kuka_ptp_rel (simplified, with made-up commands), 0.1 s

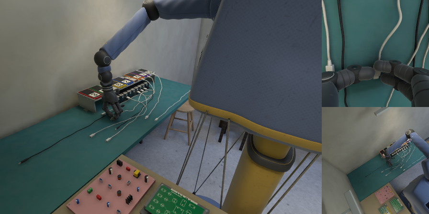R joints 88 14 -125 92 -55 5 -8, 681 1 11, -14 2 -99, -99 7 14, 4, tips 0 -13 156, 15 6 156, -15 22 165. Torso joints 850. Base. Camera -7 686 629, 40 -77 -49, -87 -49 5

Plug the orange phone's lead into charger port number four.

GRIP(20.6)
SET_thumb({thumb_x 0.0, thumb_y -0.4, thumb_z 1.1})
SET_index({index_x 0.0, index_y 1.6, index_z 1.0})
SET_middle({middle_x 0.0, middle_y -1.6, middle_z -1.0})
